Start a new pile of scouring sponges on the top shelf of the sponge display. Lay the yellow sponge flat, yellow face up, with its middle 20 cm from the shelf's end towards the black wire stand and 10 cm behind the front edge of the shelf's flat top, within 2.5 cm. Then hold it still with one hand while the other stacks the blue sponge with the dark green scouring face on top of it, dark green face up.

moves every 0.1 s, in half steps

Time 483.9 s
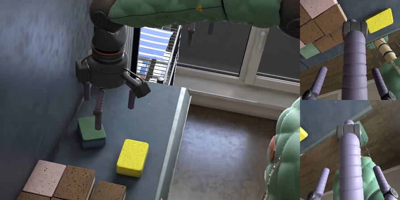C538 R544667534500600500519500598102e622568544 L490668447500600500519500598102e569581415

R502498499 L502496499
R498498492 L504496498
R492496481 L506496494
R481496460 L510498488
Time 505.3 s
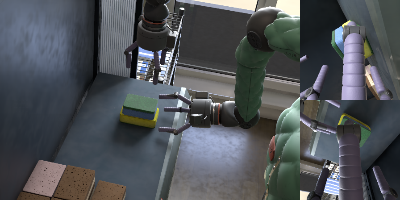C538 R517689519499600500432499426101e590583536 L530721515404519518519598496100e579627479

R528486497 L584458480
R520494496 L584450480
R512496496 L572454482
L553464485
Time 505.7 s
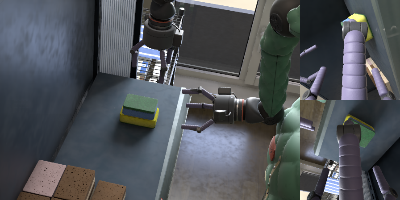C538 R520688519500600500432500426101e593581536 L544714512404519519519598496102e590618482

R504496498 L533476489
hold
hold
hold
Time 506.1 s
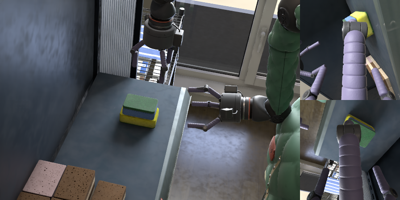C538 R520688519500600500432500426101e593581537 L547712512404519518519598496102e594616482

hold
hold
hold
hold
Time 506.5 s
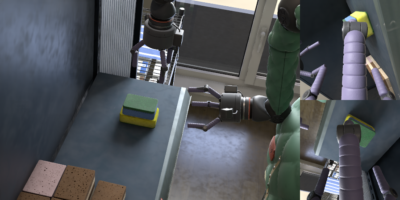C538 R520688519500600500432500426101e593581537 L547712512403519518518598497102e595616482

hold
hold
hold
hold
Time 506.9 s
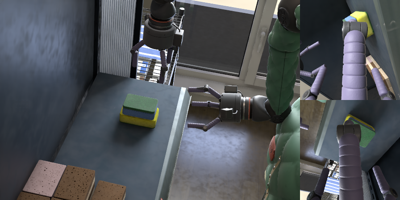C538 R520688519500600500432500426101e593581537 L547712512403519518518598497102e595616482

done
